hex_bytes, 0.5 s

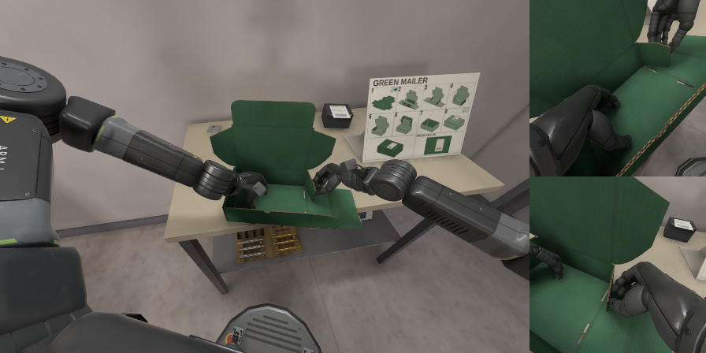R 161 459 375, -52 86 1, -2 -2 100, 13, tips 14 33 124, 21 61 126, 4 61 125, -12 62 122, -28 64 110. L -23 485 352, 20 98 -5, -39 3 -92, 63, tips 15 -7 124, 21 -84 126, 4 -87 125, -12 -88 121, -28 -90 109. Base. Head 13 45. Camera 1384, -1 73 68, 100 1 0

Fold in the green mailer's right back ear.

A838969715476A66D1D978008008008008008008008008008008008008008008007FD8037FF8008008006077F48537FC7FF7DF7F38027F4800800800800800800800800800800800800
